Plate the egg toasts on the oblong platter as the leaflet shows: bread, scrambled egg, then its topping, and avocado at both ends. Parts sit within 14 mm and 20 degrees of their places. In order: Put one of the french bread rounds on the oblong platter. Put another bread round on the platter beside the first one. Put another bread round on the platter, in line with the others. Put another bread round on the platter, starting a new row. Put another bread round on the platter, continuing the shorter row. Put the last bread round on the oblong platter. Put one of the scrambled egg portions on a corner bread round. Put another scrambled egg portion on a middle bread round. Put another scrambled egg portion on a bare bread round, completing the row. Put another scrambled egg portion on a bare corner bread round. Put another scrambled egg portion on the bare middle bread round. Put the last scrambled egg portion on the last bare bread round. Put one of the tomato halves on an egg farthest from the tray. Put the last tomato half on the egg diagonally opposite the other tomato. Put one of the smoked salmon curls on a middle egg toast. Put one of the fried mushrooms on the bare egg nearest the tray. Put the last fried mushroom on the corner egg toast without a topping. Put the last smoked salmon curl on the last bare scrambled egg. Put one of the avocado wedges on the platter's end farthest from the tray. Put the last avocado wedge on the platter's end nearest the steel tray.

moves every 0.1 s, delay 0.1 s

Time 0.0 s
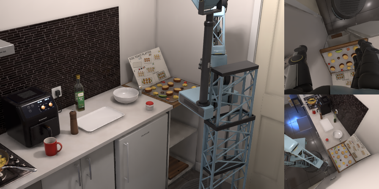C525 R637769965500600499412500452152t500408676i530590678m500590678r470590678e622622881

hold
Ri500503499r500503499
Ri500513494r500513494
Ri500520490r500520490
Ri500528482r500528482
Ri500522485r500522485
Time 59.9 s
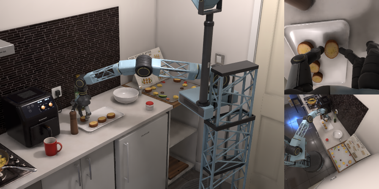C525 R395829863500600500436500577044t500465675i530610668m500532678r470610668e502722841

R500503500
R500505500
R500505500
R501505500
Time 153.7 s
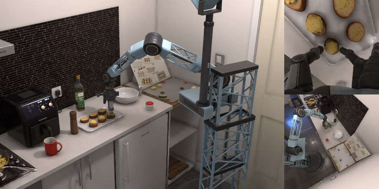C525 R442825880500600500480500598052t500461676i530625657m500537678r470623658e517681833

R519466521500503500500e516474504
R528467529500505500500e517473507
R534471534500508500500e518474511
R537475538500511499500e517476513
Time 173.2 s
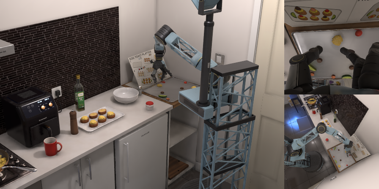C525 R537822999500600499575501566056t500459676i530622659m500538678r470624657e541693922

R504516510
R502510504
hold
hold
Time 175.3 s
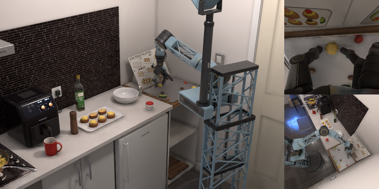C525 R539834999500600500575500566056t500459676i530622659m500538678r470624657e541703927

hold
Rt500503500i500502498m500498500
Rt500506500m500495500
hold
Rt500506500i500503497m500495500
Rt500506500m500495500
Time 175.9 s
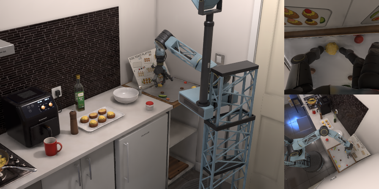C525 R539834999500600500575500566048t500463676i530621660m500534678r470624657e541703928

Rt500506500m500495500
Rt500506500m500495500
Rt500506500m500495500
Rt500501500m500499500
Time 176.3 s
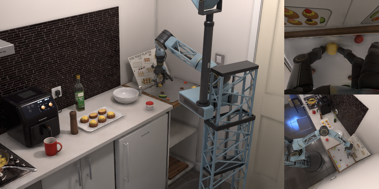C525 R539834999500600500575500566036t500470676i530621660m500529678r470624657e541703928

Rt500503499i500502498m500495499r500498502
Ri500499500m500495498r500493506
Rt500504498i500498501m500494498
Rt500504499i500499501r500493506
Ri500501499r500494504
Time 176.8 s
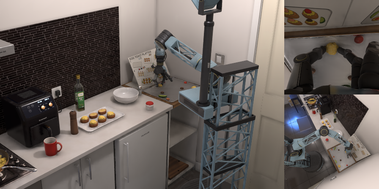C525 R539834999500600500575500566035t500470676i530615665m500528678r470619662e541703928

Rr500495503
R500498500i500501499r500497502
R500491499i500498501r500497502
R499483497i500496503
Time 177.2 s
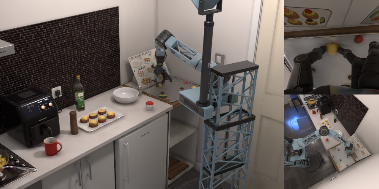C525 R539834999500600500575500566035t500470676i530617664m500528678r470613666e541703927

R497474490
R494469481i500496503
R488467470500498500500
R485469461500497500500e489467464
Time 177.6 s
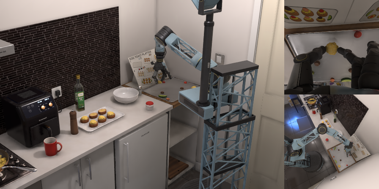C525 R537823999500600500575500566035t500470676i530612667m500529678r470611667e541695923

R482473455499496500500
R481476451499496499500
R481479450499495499500
R480481450499493499500
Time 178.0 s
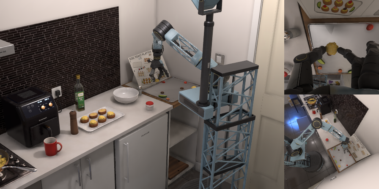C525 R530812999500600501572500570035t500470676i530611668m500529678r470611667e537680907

R479484449499492500500
R478485449499492500500e496477459
R477486449499492499500
R475488450499492499500
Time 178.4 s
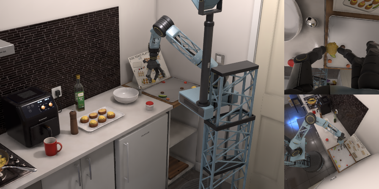C525 R521805980499600500563500577035t500470676i530611668m500529678r470611667e536668890

R474490451500492500500
R473491451500492500500
R470492451499492500500
R468494452499492499500e498493466
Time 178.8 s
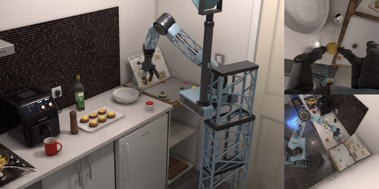C525 R510801960499600501554500584035t500470676i530611668m500529678r470611667e536661874

R467496454499492499500e496496467
R466497454499491500500e496497469
R464498456500491500500
R463500458500492500500
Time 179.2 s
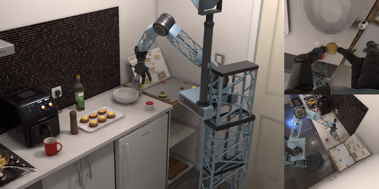C525 R496799940500600500543500590035t500470676i530611668m500529678r470611667e535658860

R461501458499492500500
R461502459499492500500
R459503461499492500500e491509478
R458504462500492501500e489512479
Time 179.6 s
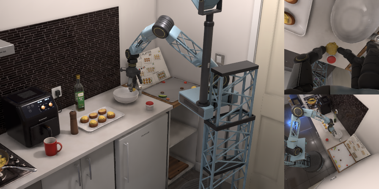C525 R480800923501600500532500595035t500470676i530611668m500529678r470611667e533659850

R456505464500492501500
R456507466500492501500
R455508468500492500500
R454510469500492500500
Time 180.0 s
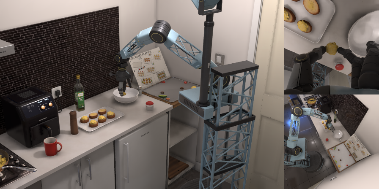C525 R461802909500600500521500598035t500470676i530611668m500529678r470611667e528665842

R452510470499492501500e483525489
R453512471499492501500e482528490
R453513472500492501500
R453515473500493501500
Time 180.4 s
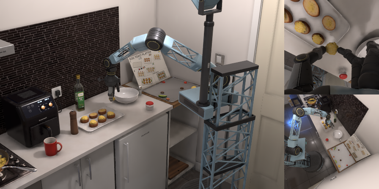C525 R442807896501600500510500600035t500470676i530611668m500529678r470611667e520675837

R452516475500494501500
R454518476500495501500
R458519478500496501500
R464519480499496501500
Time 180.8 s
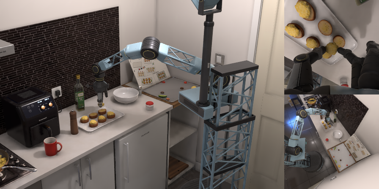C525 R422814886501600500501500600035t500470676i530611668m500529678r470611667e513690836

R472520485
R479520490
R488517494e494520498
R494513497e496514497
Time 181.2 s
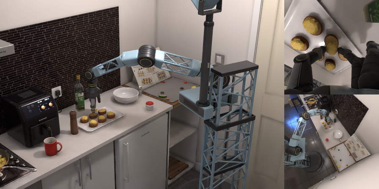C525 R411822880501600500498500600035t500470676i530611668m500529678r470611667e507704838

R498507499e499505499
hold
hold
hold
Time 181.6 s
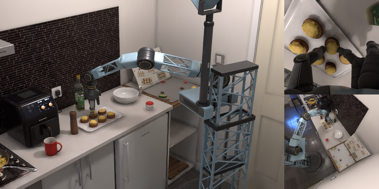C525 R410825879500600499499501600035t500470676i530611668m500529678r470611667e506708837

hold
R500501500
R500503500
R500504500
R500503500
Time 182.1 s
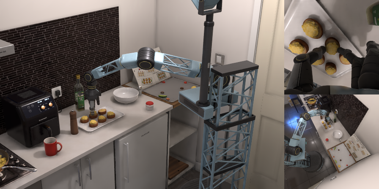C525 R410826879500600499499501600035t500470676i530611668m500529678r470611667e506708837

R501503500
R501503500
R501504501
hold
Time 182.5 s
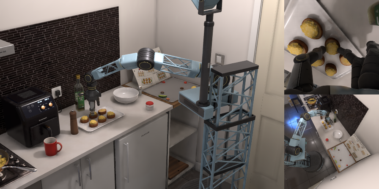C525 R410827879500600499499501600035t500470676i530611668m500529678r470611667e506709837

R500501500
R500500500
hold
hold
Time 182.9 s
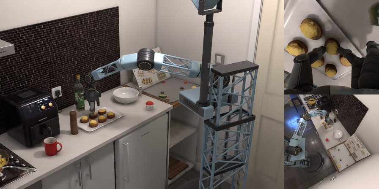C525 R409828879500600499499501600035t500470676i530611668m500528678r470611667e505709837

R501500500501499500500t500503499m500496499
Rt500501500m500499500
Rt500499500m500501500
hold
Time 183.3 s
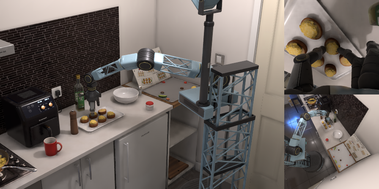C525 R410828879500600500498500600037t500470676i530611668m500530678r470611667e506709837

Rt500498500m500501500
Rm500501500
Rt500496500m500504500
Rt500494500i500505496m500506500r500505497
Ri500509493m500504500r500509493
Rt500499500i500511492m500499500r500510492
R500495500t500498500i500509493m500501500r500508493
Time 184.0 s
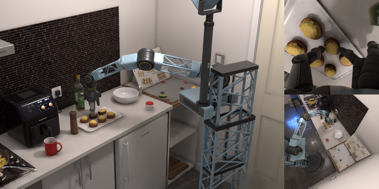C525 R410828879500600500498500600047t500464676i530615665m500535678r470615665e505709837

R501487501t500495500m500504500r500506495
R506477503i500503498
R514470506
R526469511500499500500
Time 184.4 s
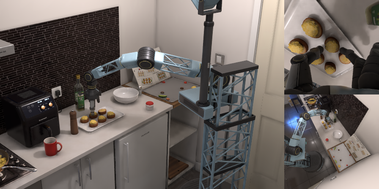C525 R410824880500600500498500600053t500461676i530624658m500537678r470624658e507706837

R538473516500497499500i500501499
R546479521500495499500e519457499
R550484523500494499500e519460501
R552488524500492498500i500502498e519464505
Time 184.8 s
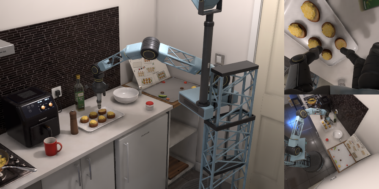C525 R424813886500600500494500600056t500459676i530623658m500538678r470624657e514688836

R552490525500490498500e519466509
R552492526500488498500
R551493526501487497500
R551494525501486497500
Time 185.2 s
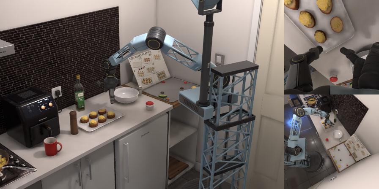C525 R446808896501600500479500598056t500459676i530623659m500538678r470624657e522673839

R551494525501485497500
R551494526501485498500e519477515
R551495528501485498500i500503497
R551496528501485497500
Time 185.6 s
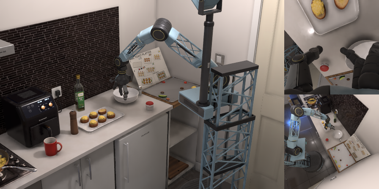C525 R467806906503600502459500591056t500459676i530623659m500538678r470624657e531661846

R551496529501485497500
R550497528501485498500
R550497528501486498500e519484519
R550498529501486498500e518486519
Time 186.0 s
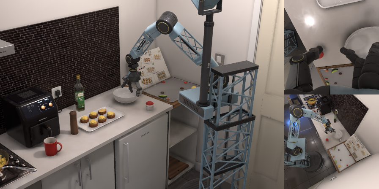C525 R488804918504600504440500580056t500459676i530622659m500538678r470624657e540652855

R549499530502485498500
R549499531502485498500
R549499531501485498500
R549499531501485498500
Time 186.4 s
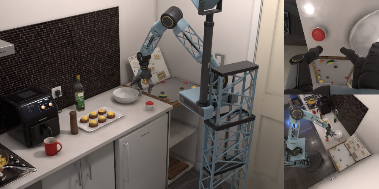C525 R509804930505600507424499565056t500459676i530622659m500538678r470624657e548646864

R548501532502485498500
R548501532502485499500
R548502532502486499500e522494526
R548502533502486499500e522495527
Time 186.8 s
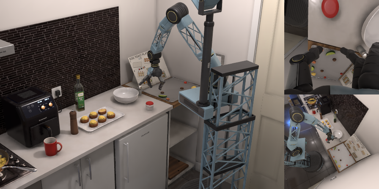C525 R529804943505599510411500546056t500459676i530622659m500538678r470624657e558642876

R547503534502485499500e523496529
R545504533501485499500e522498529
R543504532502487499500
R540504530502488499500
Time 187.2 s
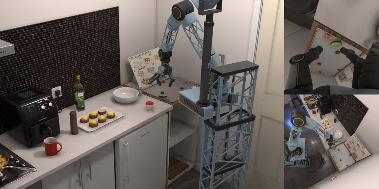C525 R548805957503599513403500525056t500459676i530622659m500538678r470624657e568640888

R538505529502488499500
R537506529501488500500
R536506528501488500500
R535506528502488500500e524504525
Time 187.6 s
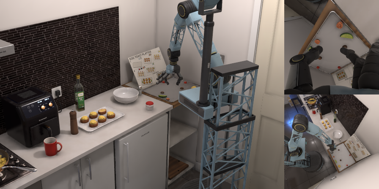C525 R564807969501599515400500507056t500459676i530622659m500538678r470624657e579640900

R536507528502488500500e519506523
R538509532502487500500e521509526
R541510535502487500500e525511529
R541511535501488500500e526512529
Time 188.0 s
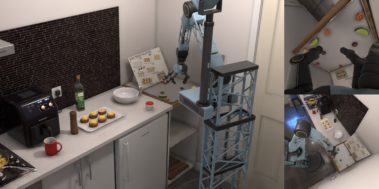C525 R579810981498599517401500489056t500459676i530622659m500538678r470624657e589643911

R539511533501489500500e528513529
R538513533501490500500e533514530
R540516535502491501500e537517532
R538517534502493501500e536519530
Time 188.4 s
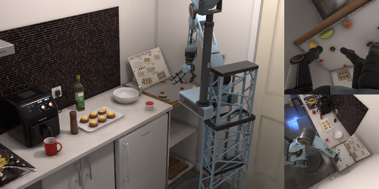C525 R595815996495598517404500473056t500459676i530622659m500538678r470624657e600649923

R534518530501495500500e533519527
R527518524501497500500e526519523
R521518519501498500500
R513517512
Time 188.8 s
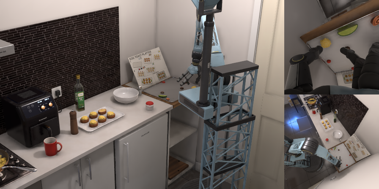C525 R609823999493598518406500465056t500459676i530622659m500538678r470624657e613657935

R506514507
R502508503
hold
hold
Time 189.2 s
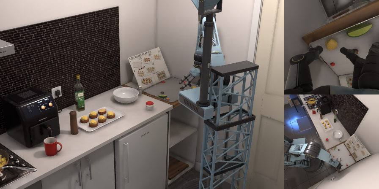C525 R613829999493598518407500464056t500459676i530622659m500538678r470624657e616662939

hold
hold
R501502501
R502503501
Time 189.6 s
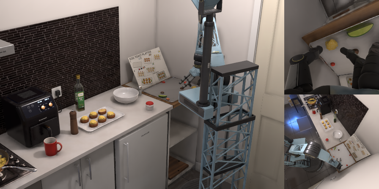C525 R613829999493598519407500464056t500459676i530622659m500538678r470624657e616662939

R502504502
R501504501
R500505500
R500506500
